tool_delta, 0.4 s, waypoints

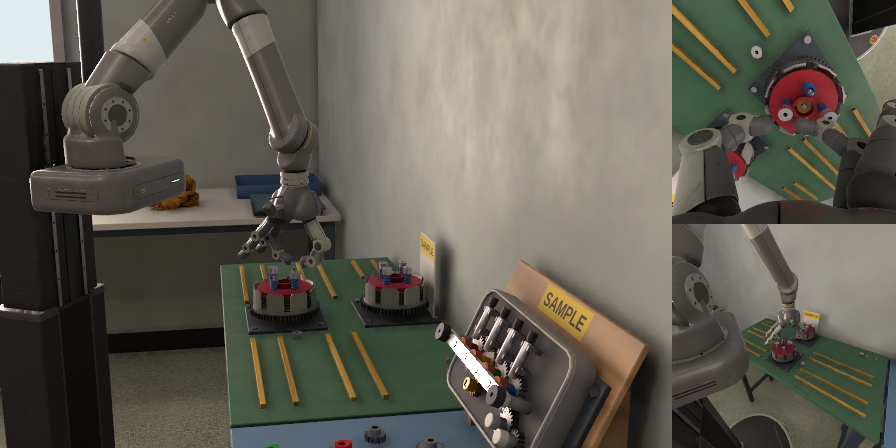R -89 460 1664, 0 100 0, -83 0 56, 26, tips 0 -26 158, 30 124 157, 0 24 160, -30 125 157. Base. Camera 594, 0 22 98, 100 1 0

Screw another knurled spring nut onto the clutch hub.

R508458490500500423501t500499500i500500500m500500500r500499501
